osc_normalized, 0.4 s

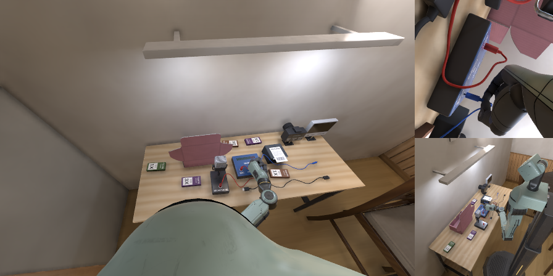R 468 -427 96, 59 -76 -27, 80 60 3, 0, tips 22 53 127, 25 64 128, 8 54 76, -14 51 68. Base. Camera 104 -13 852, 63 -12 -77, -19 -98 0

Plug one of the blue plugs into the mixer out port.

[-0.003, 0.008, -0.079, 0.000, 0.000, 0.000, 1.00, 0.000, 0.000, 0.000, 0.003, -0.007, 0.004, 0.000, 0.000, 0.000, 0.000, 0.000, 0.000, 0.000, 0.000, 0.000]
